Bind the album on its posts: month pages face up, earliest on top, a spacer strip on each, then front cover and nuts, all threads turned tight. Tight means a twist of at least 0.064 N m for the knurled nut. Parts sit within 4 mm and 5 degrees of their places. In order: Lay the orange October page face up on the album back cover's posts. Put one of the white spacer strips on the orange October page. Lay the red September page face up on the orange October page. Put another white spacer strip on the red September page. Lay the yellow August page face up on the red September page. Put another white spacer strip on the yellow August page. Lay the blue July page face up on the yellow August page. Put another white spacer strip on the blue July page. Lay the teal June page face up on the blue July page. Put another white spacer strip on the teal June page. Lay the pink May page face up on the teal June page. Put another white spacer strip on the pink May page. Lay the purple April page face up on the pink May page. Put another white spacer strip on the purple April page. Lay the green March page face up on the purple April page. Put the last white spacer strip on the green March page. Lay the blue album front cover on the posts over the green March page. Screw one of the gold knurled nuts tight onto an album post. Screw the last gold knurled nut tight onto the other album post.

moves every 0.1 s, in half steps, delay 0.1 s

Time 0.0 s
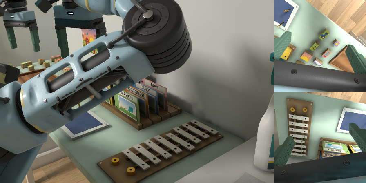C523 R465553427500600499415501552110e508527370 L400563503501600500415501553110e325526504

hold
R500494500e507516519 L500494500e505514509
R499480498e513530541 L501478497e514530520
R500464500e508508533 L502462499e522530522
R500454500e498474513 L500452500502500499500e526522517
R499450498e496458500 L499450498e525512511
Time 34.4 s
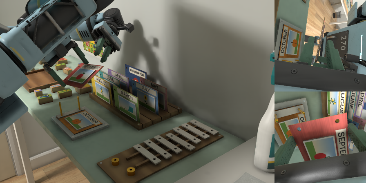C523 R444586491544588518565456562103e474513432 L467570495482543412447420471024e400560547

R488540484488506535500 L509508546532490483500e479462520
R486540485488506535500 L511508545531492481500
R486540485488508535500 L510506548533492480500
R487544487489506532500 L510506543528492485500
R488550488490504527500 L508504533521494488500
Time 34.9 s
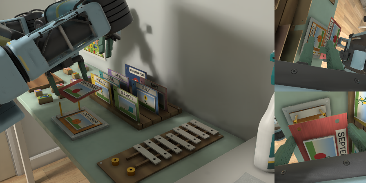C523 R440596487514599506578485560103e484526429 L469572509500569428439443445024e394551552

R493546492492504519500 L504502519514496492500
R496532498e506518499 L501500509
R499516498
R500506500
hold
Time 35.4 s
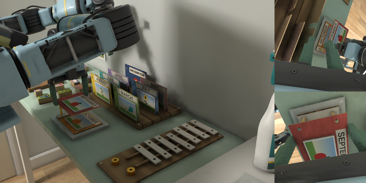C523 R438606485500600500581500559103e487534428 L470572514507577436437453438024e392548553

hold
hold
R500502500
R500508500
R500516500
R500518500
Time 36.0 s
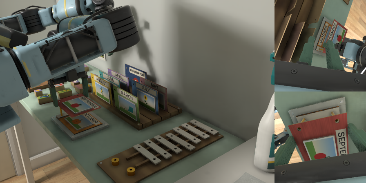C523 R438608485500600500581499559103e487535428 L470572514506577436437453438024e392548553

R500516500
R500512500
hold
hold
R499500498499500498500
R499494498
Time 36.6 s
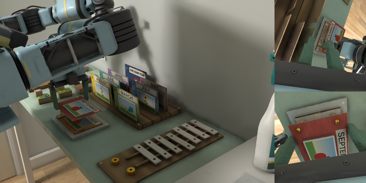C523 R438610485500600501581500559103e487537428 L470572513506577436437453438024e392548553

R499492498499500498500
hold
R500502500
R500506500
R500508500
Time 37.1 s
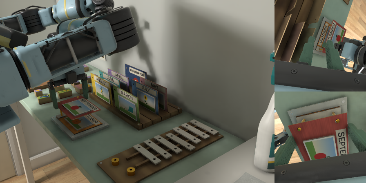C523 R438609485501600500581499559103e487536428 L470572514506577436437453438024e392548553

R500508500
hold
R500502500
hold
hold
R500508500
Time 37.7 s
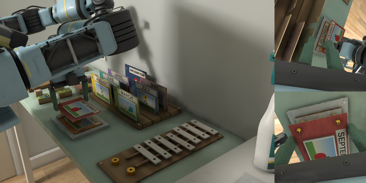C523 R438611485501600500581499559103e487537429 L470572514506577436437453438024e392548553

R500518500
R500532500
R500542500
R500538500
R500524500
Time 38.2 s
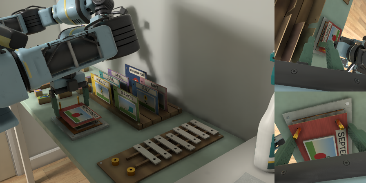C523 R438617485501600500581499559103e487541430 L470572514506577436437453438024e392548553

R500512500
hold
hold
R500500500500498500510
hold
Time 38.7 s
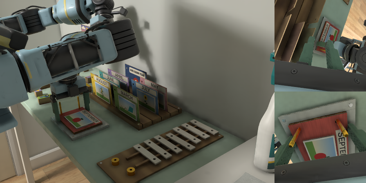C523 R438621485501600500581499559103e487543430 L470572514506577436437453438024e392548553

hold
hold
R500498500
R500490500
R502480499
R513468490500492500500
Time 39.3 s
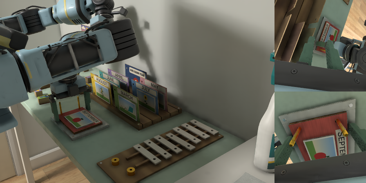C523 R438620485501600500580499560110e487542430 L470572514506577436437453438024e392548553

R526462477500484500500
R540474462500474500500e529474452
R550488451500466500500
R555494448500462500500 L498508497504502495500
R555496448500462500500 L496516493508504490500
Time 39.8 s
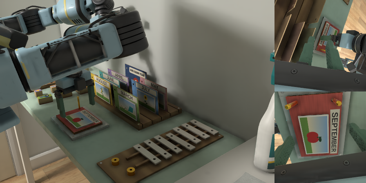C523 R446613478501600500568499573110e493537420 L470572514506576436437453438024e392548553

R553496449500462500500 L494526490515508482500
R553496449497462499500 L492534486521510476500
R555496448497464499500 L491538485522512475500
R556496450500464500500 L493538485521512473500
R555494448500462500500e514496426 L493538485521512473500
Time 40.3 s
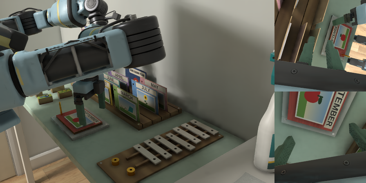C523 R461612463501600500537500593110e501537400 L469580511516583447426475437024e386551556

R555494448500462500500e509494425 L492536486522512475500e472508512
R553494449500462500500 L493528488516510481500e477502509
R555496448499462498500 L497518490511506487500
R555496448497464499500
R555496448498464501500
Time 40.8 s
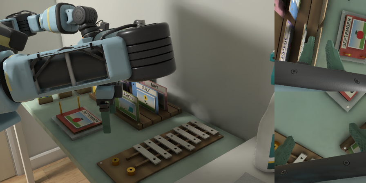C523 R476610449500600501502499600110e504537379 L467589507530587460418501442024e381553559

R556496450500462500500 L499500503500500500500
R553496449499462498500
R552500447499462498500 L500500500
R551508446500462500500
R548516443500464500500e483508440
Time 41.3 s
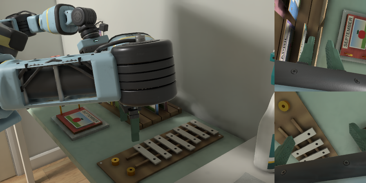C523 R491609435500600500467500594110e502539359 L467589507530587460418502443024e380553559

R543518446499468498500
R529514459499476498500
R520510474498484501500
R509508488498492501500
hold
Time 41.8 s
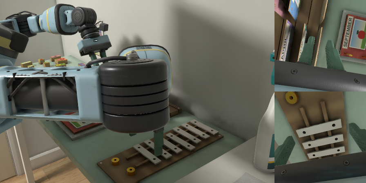C523 R501613422499600500443500582110e498542347 L467589507530587460418502443024e381553559

hold
hold
R500508500500498500500 L500510500
R500516500 L502524499
R500526500 L503536501
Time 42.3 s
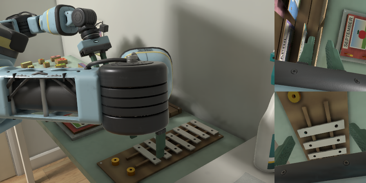C523 R501615422499600500442500581110e498542347 L467591507530587460418502443024e381554559

R501532502 L503540501
R499526503 L500534500
R498516501 L500522500
R500506500 L500508500
L500504500
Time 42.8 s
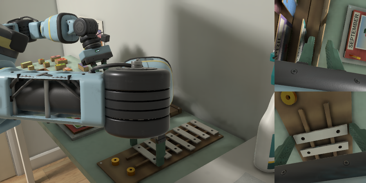C523 R501621422499600500442500581110e499545348 L468599507530587460418502443024e380558559

hold
hold
R500500500500498500494 L500498500500500500494
hold
R500500500500500500494 L500500500
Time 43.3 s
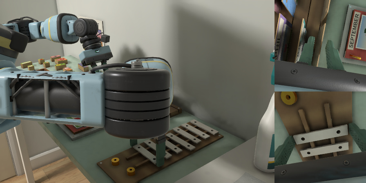C523 R501621422499600500441500581104e499545348 L468599507530587460418502443018e380559559

R500500500500500500494 L500500500500500500494
hold
L500500500500500500496
hold
L500500500500500500497
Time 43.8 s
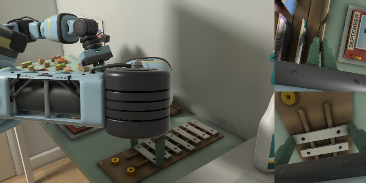C523 R501621422499600500441500581103e499545348 L468599507530587460418502443006e380559559

hold
hold
hold
L500500500500500500497
R500498500
R500492500
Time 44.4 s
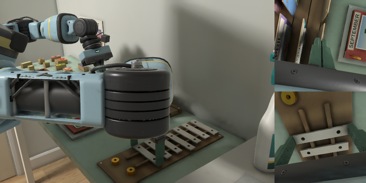C523 R501621422499600500441500581103e499545348 L468599507530587461418502442001e380559559

R498480501500502500500
R493462509500506500500 L500492500
R486448520500512500500 L500482500e498486501
R473448540500522500500 L499460498e503474501
R460458554500532500500 L500440500e501470502
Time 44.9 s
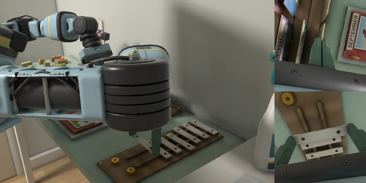C523 R499612425500600500447500585103e499542349 L468596507530587460418502442001e380557559

R453472558500536500500 L500424500e504464500
R451478558500538500500 L500412500e508458498
R447486555500538500500e510478567 L499410498e507456496
R446492554501538502500e507480566 L502414496498500501500
R445494552501538502500 L520428490492496510500
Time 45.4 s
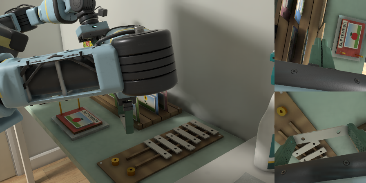C523 R486605441500600499480501598103e502536365 L467573507530587460418502442001e382547558

R447498551501538502500 L538452482485490518500
R445498552500538500500 L553472475481486523500
R445498552500536500500 L556488473479486524500
R445498552502538499500e490486573 L556494473479486524500
R445498552503538501500e487484571 L551494476481486523500
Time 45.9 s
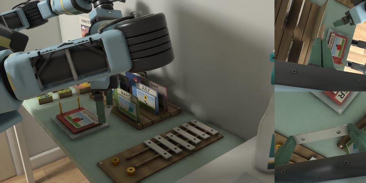C523 R471604455500600499515501599103e503533385 L479564501518584449426477436001e396541550

R445496552501538502500 L540496481485490518500
R445498552501538502500 L523498488490492511500
R445498552500536500500 L511500496
R443496553500536500500
R445496552500538500500
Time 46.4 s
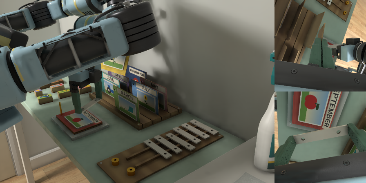C523 R455604470500600500549500587103e498531405 L487563497512580442435462434001e407541541

R445498552501538502500e466490565
R445498552503538501500
R447498551502536499500
R450504549500530500500
R457512545500522500500
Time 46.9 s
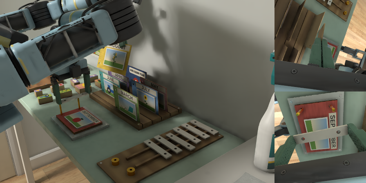C523 R440603484500600500576500565103e488529424 L487563497513580442434463434001e407541541

R472514531501512502500
R488510514
R497506507
hold
R500500500
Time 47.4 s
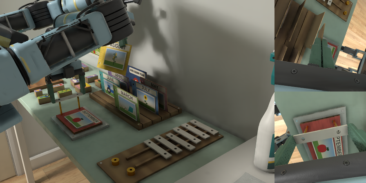C523 R435606490499600500581500559103e483531432 L487563497513580442434463434001e407541541

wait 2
R500504500
R500508500
R500514500
R500518500
R500518500
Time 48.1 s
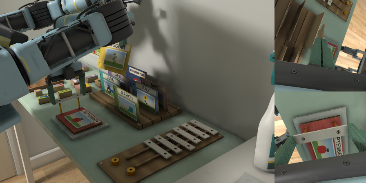C523 R435608490500600500581500559103e483532432 L487563497513580442434463434001e407541541

R500512500
hold
hold
hold
R500508500
R500518500
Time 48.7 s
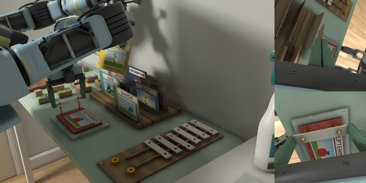C523 R435610490499600500581500559103e483534433 L487563497513580442434463434001e407541541

R500532500
R500540500
R500536500e497512507
R500522500
R500510500502500499500
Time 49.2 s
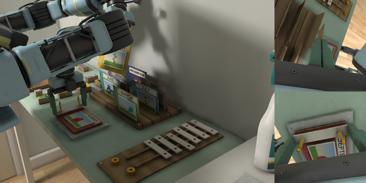C523 R435618490499600500581501559103e483538434 L487563497513580442434463434001e407541541

hold
hold
R500500500500500500510
hold
hold
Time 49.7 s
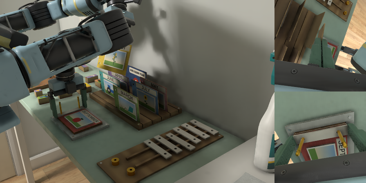C523 R435620490500600501581500559110e483538434 L487563497513580442434463434001e407541541

hold
hold
R500490500
R500476500
R500454500
R500436500501500497500 L497500499498500501500
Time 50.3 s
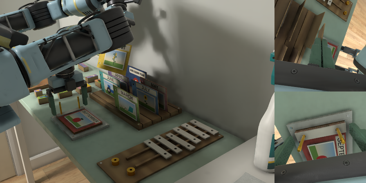C523 R435616490500600501581500559110e483537434 L487563497513580442434463434001e407541541

R505420501503498486500 L491504493495502503500
R510416501508496474500 L484508489489504509500
R510422501511494468500 L470514481480506514500
R512432500512494465500 L460518473473506516500
R513436502512494465500e461432498 L456520470469508519500
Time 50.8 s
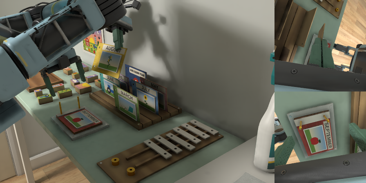C523 R437595490519598508577480561110e479521432 L482565494504574433436451442001e406545542

R513436502510494466500 L456520470468510521500e491542508
R510440501509494469500e471460499 L456518470468508521500e489542509
R510448501510496473500e484482500 L456518470468508521500
R508464502507498480500e494494501 L457518472469508519500
R505476501503498486500e498500504 L458518474471508518500
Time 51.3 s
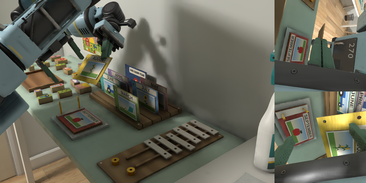C523 R440579490546587518564453561110e471508431 L470570486486550414444425465001e403557545

R500490500503498493500 L467512480477508516500
R500498500 L480508486484506512500
L490504492
hold
hold
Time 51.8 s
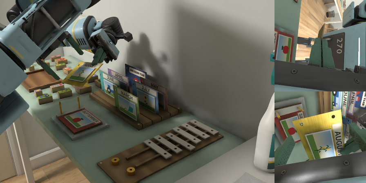C523 R441577490550584520561449561110e470508432 L463573482478534409451415480001e401566545

hold
R504508500
R507516500
R513524502498498501500
R515528505
R512522504
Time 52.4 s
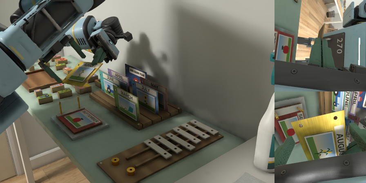C523 R443581490549585520561450562110e472510432 L463573482478535409451415480001e401566545

R508514502
hold
hold
hold
R500500500501500502494
hold
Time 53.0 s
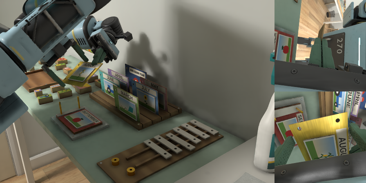C523 R444584491549585520561450562110e473512432 L463573482478535409451415480001e401566545

R500500500500500500494
hold
R498500501500500500494
hold
hold
hold
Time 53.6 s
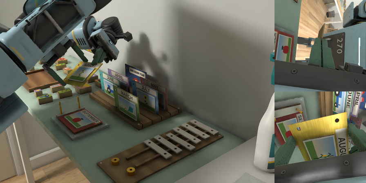C523 R444584491549585521561450562103e473512432 L463573482478535409451415480001e400566545

L500500500500500500523
hold
hold
hold
L503498510
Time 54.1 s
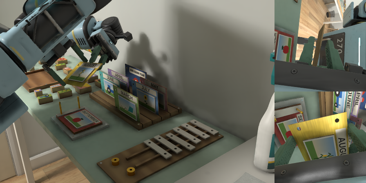C523 R444584491549585521561450562103e473512432 L463573482478535409451415480023e400566545

L507492524
R499504498499500503500 L511486545503498498500
R498508497497502507500 L514486566512496493500
R494518494495504515500 L515492572522494487500
R492530491491504524500 L513500560527492484500
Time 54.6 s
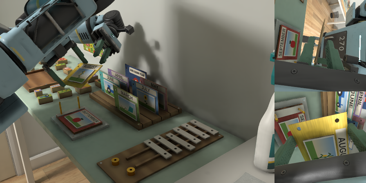C523 R444585490545587519563454562103e474513432 L466570494481541411448419474023e401563546

R490536487488506531500 L511506549532492483500
R488538488487508533500 L510508548534492482500
R487540487488506535500 L510506548531490481500
R487542487488506535500 L510506548531490481500
R488544488488508531500 L509506541527492484500
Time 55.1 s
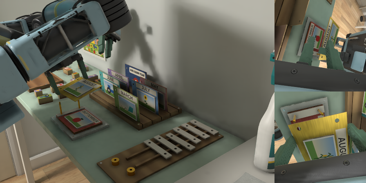C523 R440595487518598507577482561103e482524429 L469572508498567426440440448023e396554551

R488550488489506528500 L507504531522494487500
R493546492493504520500 L505502520514496492500
R496532498
R499516498
L498500501
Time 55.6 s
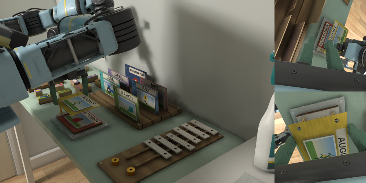C523 R438606485500600500581500559103e488536427 L471572513507576436437453438023e392550553

R500502500
L500500500
hold
hold
R500502500498500501500
R500506500
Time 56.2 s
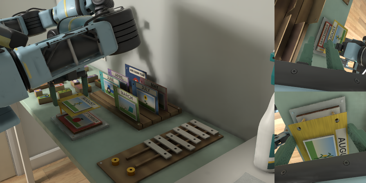C523 R438606485500600500581500559103e488536428 L470572514507576436437453438023e392550553

R499514498
R500518500e498502504
R500516500
R500510500
R500506500
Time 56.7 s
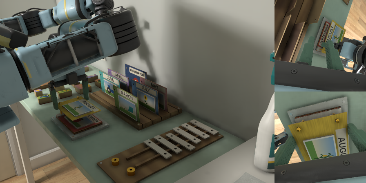C523 R438610485500600500581500559103e487537428 L470572514507576436437453438023e392550553

hold
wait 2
R500506500
R500516500
R500528500
R500536500
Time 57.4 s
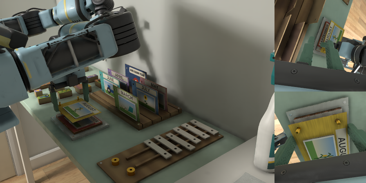C523 R438612485500600500581500559103e487539428 L470572513507576436437453438023e392550553

R500532500
R500520500
R500510500
hold
hold
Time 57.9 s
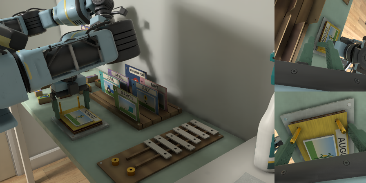C523 R438619485500600500581500559103e487543429 L470572513507576436437453438023e392550553

R502498499500500500510
hold
R500500500
hold
R500498500
R500490500
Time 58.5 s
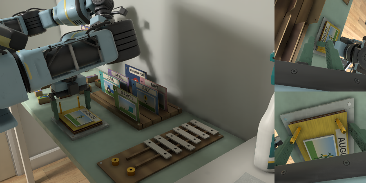C523 R438619485500600500581500559110e487543429 L470572514507576436437453438023e392550553

R502480499500498500500
R512468488500492500500
R524464474500482500500
R536474460500472500500
R546488449500466500500 L502500499
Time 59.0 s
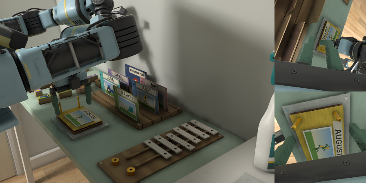C523 R441613482500600500577500564110e490539425 L470572514507576436437453438023e392550553

R551496446500464500500 L508504493502500499500
R550498447500462500500e531492435 L517508485504502495500
R550496447500462500500 L531516474508504490500e522494487
R551494446499462498500 L546520463512506486500
R551496446499464498500 L558524453516508484500
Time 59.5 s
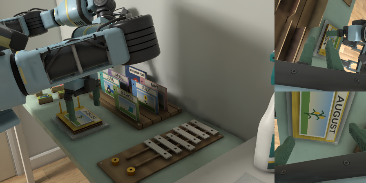C523 R454611468500600500550500586110e499537407 L474574510509578438435457437023e395550551

R550498447500464500500 L566528446516508481500
R551496446500462500500 L568530445517510478500
R550496447499462498500 L567530448518510480500
R550496447499462498500 L569528447518508480500e547496453
R551496446498462501500 L569528447515508479500e544496453
